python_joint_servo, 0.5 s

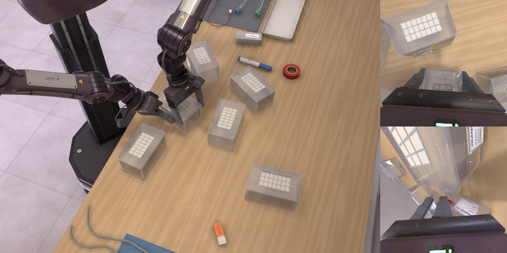R joints 75 17 -124 97 -2 -32 31, 454 113 57, 46 58 -68, -74 -18 -65, 0. L joints 88 39 -118 106 -58 -27 -13, 476 178 76, 30 8 -95, 24 -97 0, 89. Torso joints 851. Camera 1125 -187 1032, -51 28 -81, 53 85 -4
right.servo_j([1.302, 0.299, -2.168, 1.694, -0.028, -0.560, 0.541])
right.gripper.move(0.000)
left.servo_j([1.535, 0.685, -2.057, 1.853, -1.017, -0.478, -0.219])
left.gripper.move(0.089)
torso.move(0.851)

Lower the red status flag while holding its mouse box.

right.servo_j([1.351, 0.399, -2.175, 1.777, -0.034, -0.539, 0.520])
right.gripper.move(0.001)
left.servo_j([1.536, 0.686, -2.056, 1.857, -1.017, -0.479, -0.217])
left.gripper.move(0.078)
